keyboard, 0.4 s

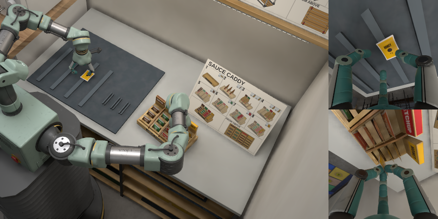R 203 1449 804, 18 98 -8, 97 -19 -16, 1, tips 0 -6 147, 9 6 147, -6 4 146. L -287 1516 1201, -6 100 3, 85 7 -53, 62, tips 0 39 147, 34 -19 147, -33 -20 147. Base. Camera 1575, 7 84 54, 100 -9 0

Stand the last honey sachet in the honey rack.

R> f16 w4 k1 q1 j1 x1 L> f19
